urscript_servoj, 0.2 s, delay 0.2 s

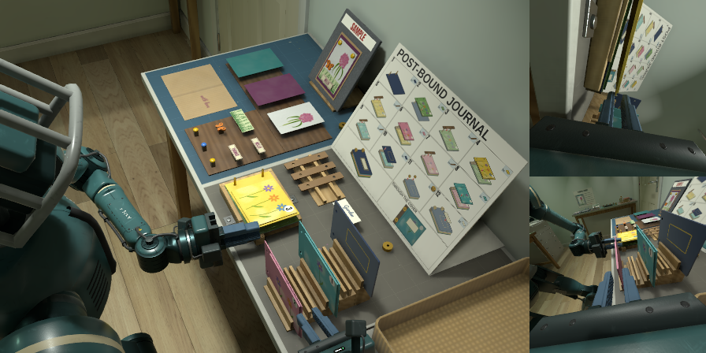R joints 26 46 -13 99 -61 82 -66, 440 -184 125, 1 95 -30, 100 1 4, 18. L joints 27 38 -75 124 -55 -69 3, 451 84 54, 99 -15 2, -1 10 100, 13. Torso joints 301. Base. Camera 146 -652 1021, 29 64 -71, 92 -40 0
servoj([0.4516, 0.7978, -0.2269, 1.7233, -1.0693, 1.4260, -1.1522]) # right
rq_move(214) # right
servoj([0.4678, 0.6690, -1.3106, 2.1714, -0.9573, -1.2059, 0.0480]) # left
rq_move(225) # left
set_torso([0.301])
set_base([0.000, 0.000, 0.0000])

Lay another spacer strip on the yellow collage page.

servoj([0.6506, 0.7598, -1.2570, 2.3264, -0.5263, -1.1437, -0.2875]) # left
